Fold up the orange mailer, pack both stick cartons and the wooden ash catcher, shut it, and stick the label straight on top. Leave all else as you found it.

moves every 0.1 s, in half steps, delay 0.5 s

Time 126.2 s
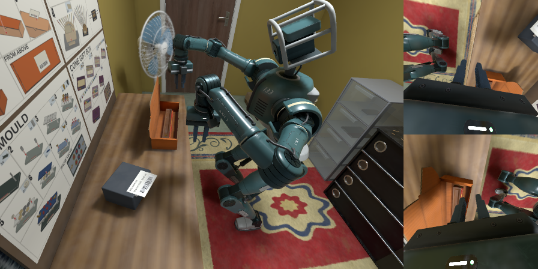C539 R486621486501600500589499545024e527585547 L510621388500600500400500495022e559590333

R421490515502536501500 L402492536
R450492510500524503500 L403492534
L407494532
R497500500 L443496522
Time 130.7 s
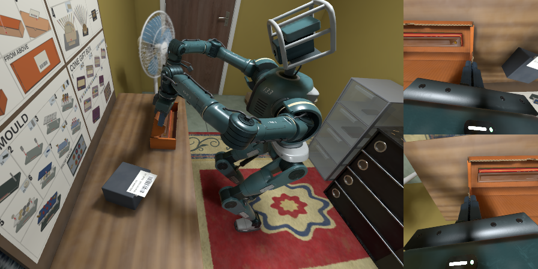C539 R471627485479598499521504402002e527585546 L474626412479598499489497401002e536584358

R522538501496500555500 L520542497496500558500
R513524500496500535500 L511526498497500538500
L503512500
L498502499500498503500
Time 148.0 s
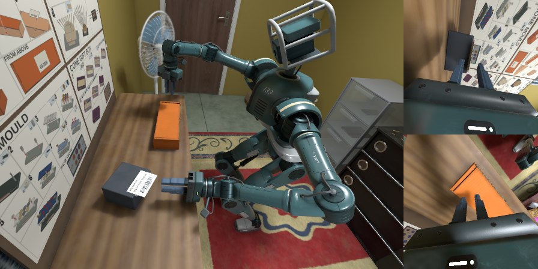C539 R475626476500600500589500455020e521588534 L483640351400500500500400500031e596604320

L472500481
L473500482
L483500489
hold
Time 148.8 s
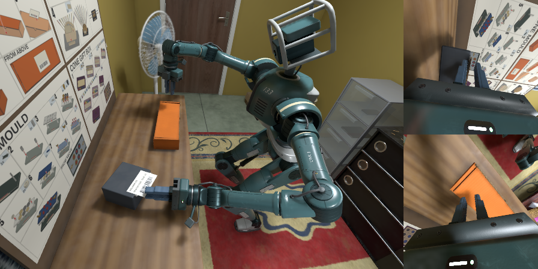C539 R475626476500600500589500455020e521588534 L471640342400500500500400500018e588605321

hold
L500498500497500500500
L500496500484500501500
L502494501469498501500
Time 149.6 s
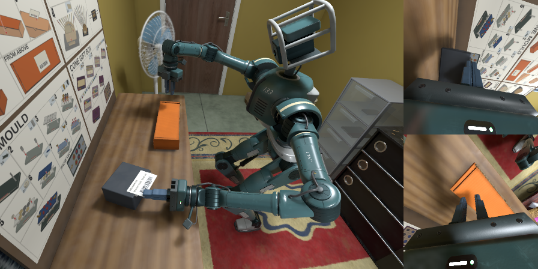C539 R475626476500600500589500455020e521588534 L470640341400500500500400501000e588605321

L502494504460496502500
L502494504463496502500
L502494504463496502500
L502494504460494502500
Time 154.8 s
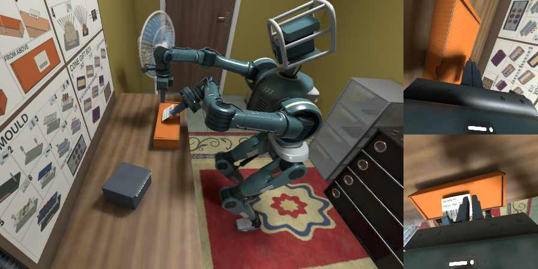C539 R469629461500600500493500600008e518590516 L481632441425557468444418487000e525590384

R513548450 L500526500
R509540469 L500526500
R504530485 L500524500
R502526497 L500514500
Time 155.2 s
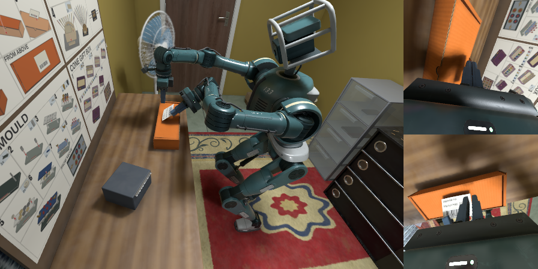C539 R469630459500600500494500600008e518590515 L481633441424557468444418487000e525590384

R500524500e501506506 L500506500
hold
R499518502
hold
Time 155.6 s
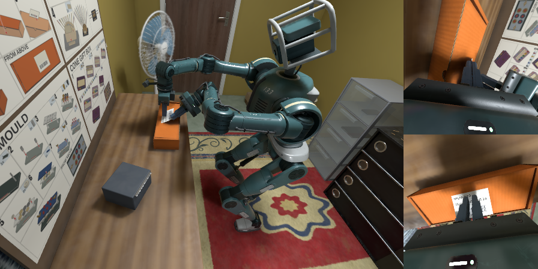C539 R472641449500600501494499600008e517596509 L481638441425557468444418487000e524593384

hold
L498496499502498501510
L498494499502498501513
L498492499
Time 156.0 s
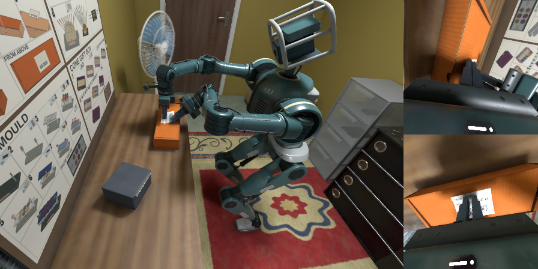C539 R473643448499600500494500600008e517596509 L482641441425557468443419488000e524595384

R499512502500500500500
L500500500
L503498502
L517488508e501474508
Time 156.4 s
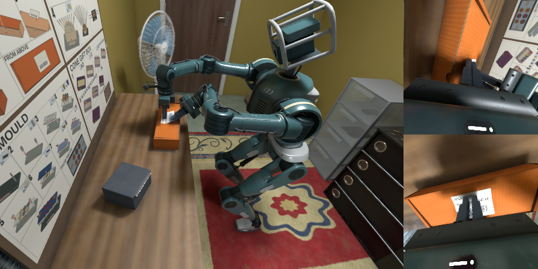C539 R473643448500600500494500600008e517596509 L482640441425557467443418488000e524595385

L531476516e503454520
R499512502 L538468516e505446519
L536468505500500500515e510446510
L523466467e523428477
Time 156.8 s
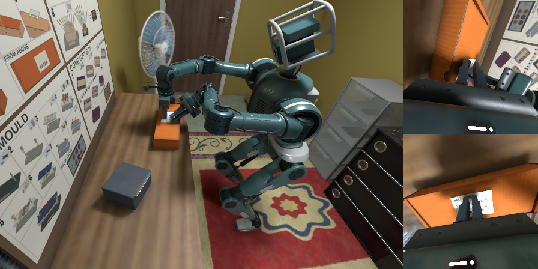C539 R473644448500600500494500600008e517597509 L482639441425557467444418487013e524594384

L506464429501500498531e538418441
L497464405e545436411
L493464397501500498529e549466399
L492466396498500499500e552484396
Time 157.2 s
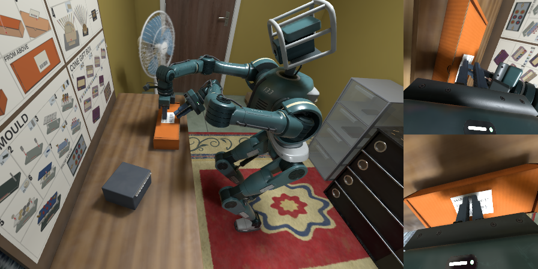C539 R473644448499600500494500600008e517597509 L487635443424557468444418487013e525587387

L490468402e554492406
L494480438
hold
L498500499
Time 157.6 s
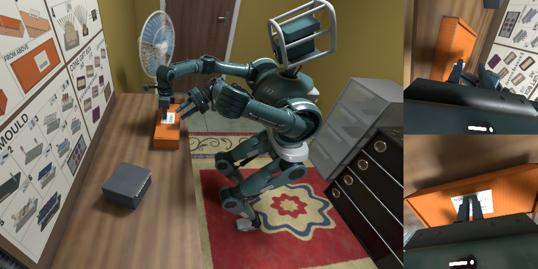C539 R473644448499600500494500600008e517597509 L490627431424557468444418486040e531572377

hold
hold
hold
L497502500
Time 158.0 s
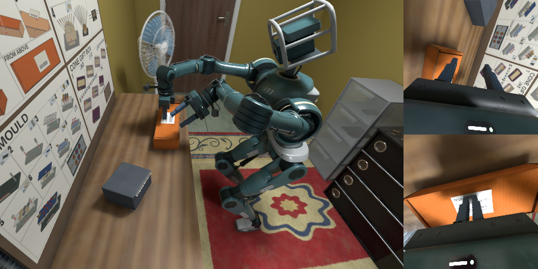C539 R473644448499600500494500600008e517597509 L488621412425557468444418487060e541570358

L494502501
hold
hold
hold
R499498502
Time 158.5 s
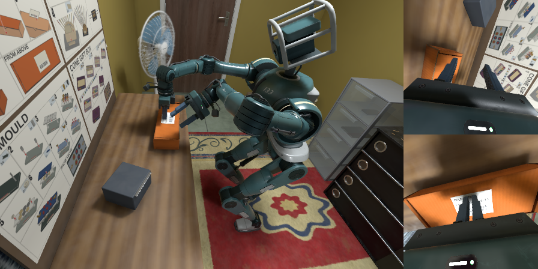C539 R473644448499600500494500600008e517597509 L488621412425557468444418487060e541570358

R502486501
R518484503 L500500500
R534492505
R528512503
R510526500
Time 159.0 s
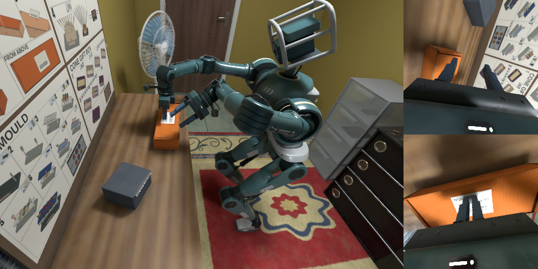C539 R473644448499600500494500600008e517597509 L488621412425557467444418487060e541570358

R501522498
R498508499
R500498500
R502486501
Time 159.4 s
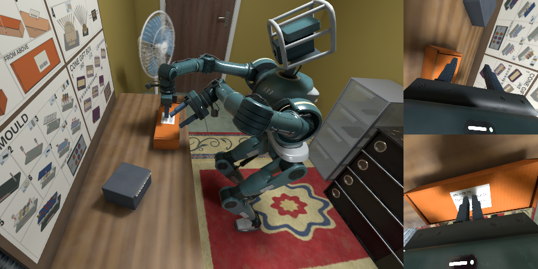C539 R476642449500600500494500600008e517596512 L488621412425557468444418487060e541570358

R519484502
R536492502
R529514502
R510526500
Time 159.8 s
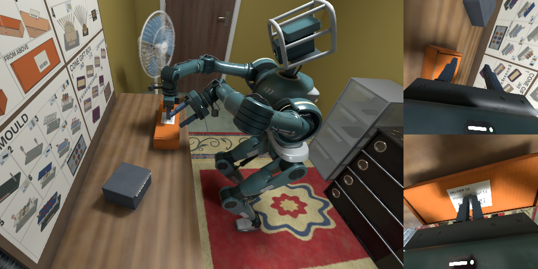C539 R477644449499600500494500600008e517597513 L488621412425557468444418487060e541570358

R500522500
R500510500
R500498500
R500486500500500497515
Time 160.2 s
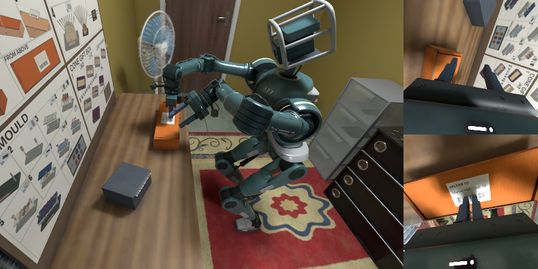C539 R481642449500600500494500600008e517597515 L488621412425557468444418487060e541570358

R500484500
R500490500500500500500
R500498500
R500500500500500500516
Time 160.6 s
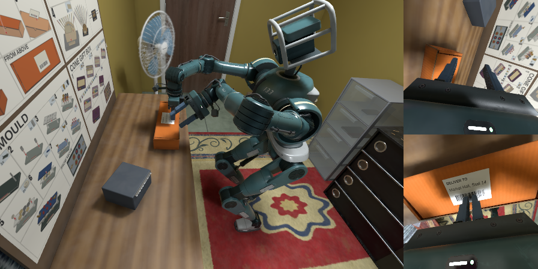C539 R482644449499600500494500600008e517598516 L488621412425557468444418487060e541570358

hold
hold
hold
R500500500500500500515
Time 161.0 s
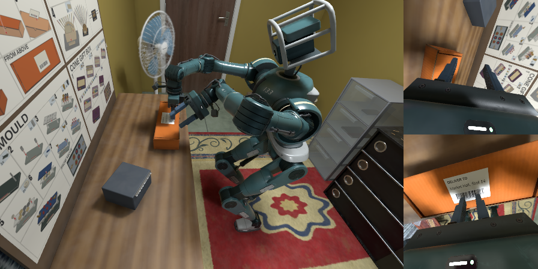C539 R483642449500600500494500600023e517597516 L488621412425557468444418487060e541570358

hold
R500498500
hold
R500502500
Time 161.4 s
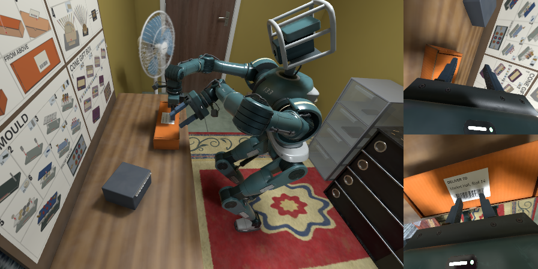C539 R483642449500600500494500600039e517597516 L488621412425557468444418487060e541570358

R500516500e500498503
R500526500e501506506
R500520500
R500510500
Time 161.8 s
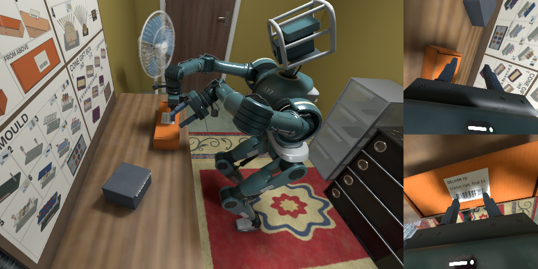C539 R483642449500600500494500600054e517597516 L488621412425557468444418487060e541570358

R500498500
R496486499
R478482499
R464490498
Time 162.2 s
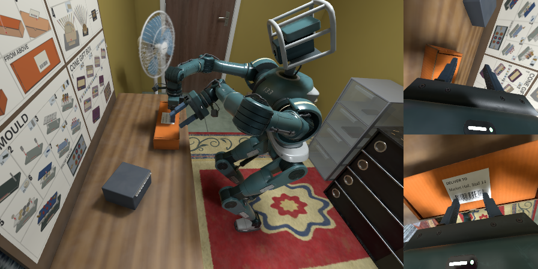C539 R483644449500600500494500600054e517597516 L488621412425557468444418487060e541570358

R471512498
R488526499
R500520500
R500510500
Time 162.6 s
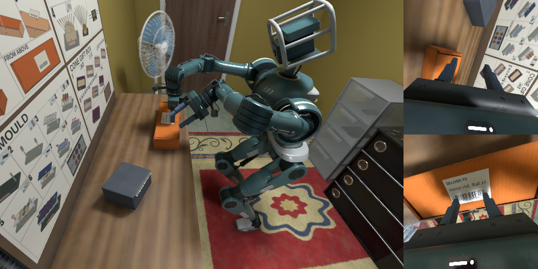C539 R482643449500600500494500600054e517597516 L488621412425557468444418487060e541570358

R500498500
R497486500
R481482498
R465490496
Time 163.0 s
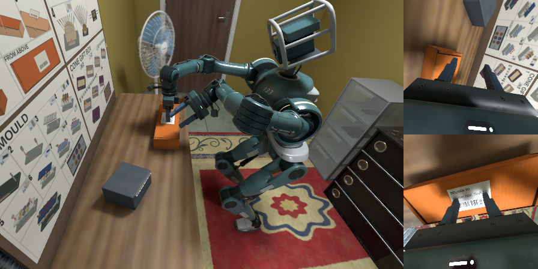C539 R477644449501600500494500600054e517597513 L488621412425557468444418487060e541570358

R471512498
R488526499
R499520502
R499506502
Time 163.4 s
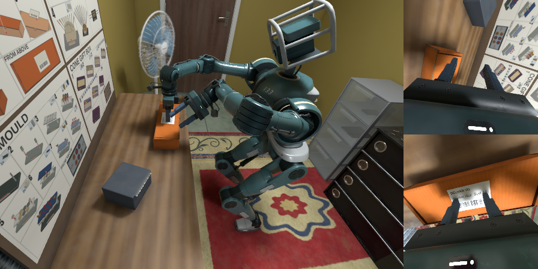C539 R477643449500600500494500600054e517597512 L488621412425557468444418487060e541570358

R501476508500502500500
R504442518500504500508e504466518
R514432541497512500500e502464547
R521446564498518499509e504476571
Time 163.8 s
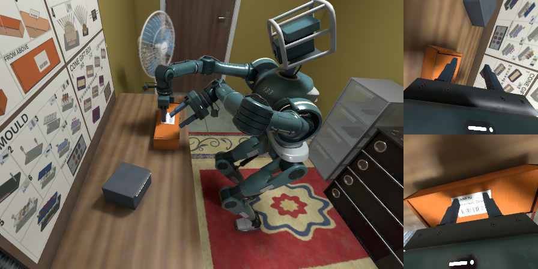C539 R472644448501600500494500600054e517597508 L488621412425557467444418487060e541570358

R524458581500522500500e507486583
R525462582500524500506e513486583
R527462581500524500500
R524462581500522497506e521480574
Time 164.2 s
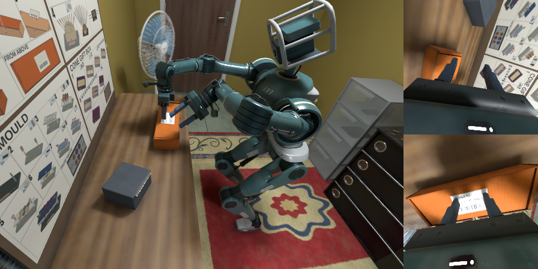C539 R472638450500600500495500600059e517594510 L488621412425557468444419487060e541570358

R524460581500522497500e529474575
R523466575501522498500e533464568
R516478548501514498500e524474544
hold
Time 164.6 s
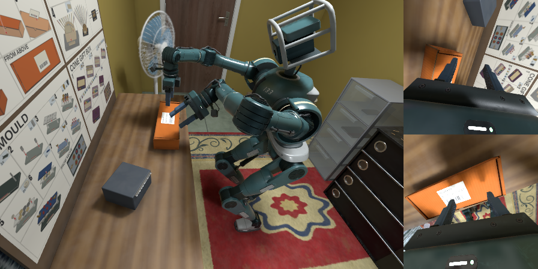C539 R477628465499600500510500600074e519590526 L488621412425557468444418487060e541570358

hold
R498502499
hold
hold
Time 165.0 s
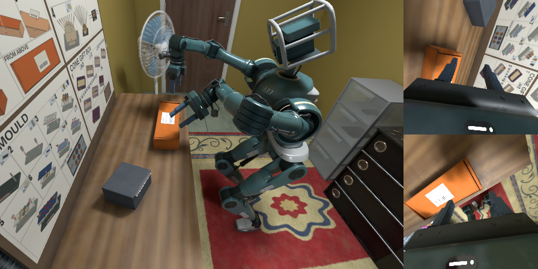C539 R482621482499600500526500597080e525585542 L488621412425557468444418487060e541570358

hold
hold
hold
hold
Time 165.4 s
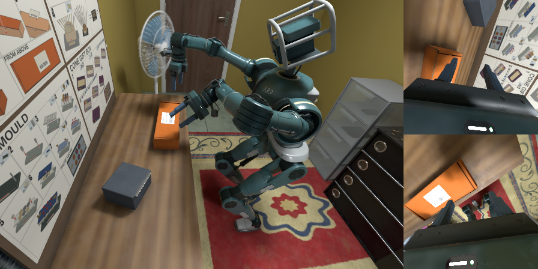C539 R483619484500600500528500596080e526583544 L488621412425557468444418487060e541570358

hold
hold
hold
hold
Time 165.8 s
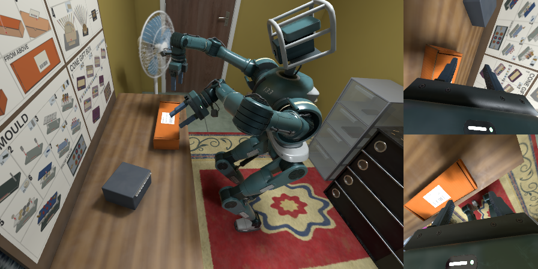C539 R483619484500600500528500596080e526583543 L488621412425557468444418487060e541570358

hold
hold
hold
hold
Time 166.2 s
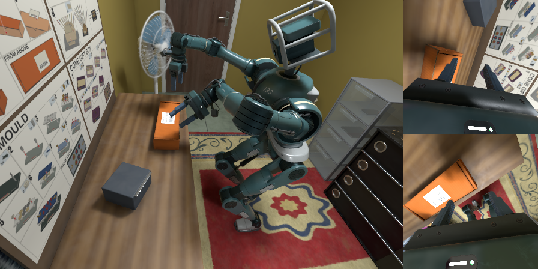C539 R483619484500600500528500596080e526583543 L488621412425557468444418487060e541570358

done
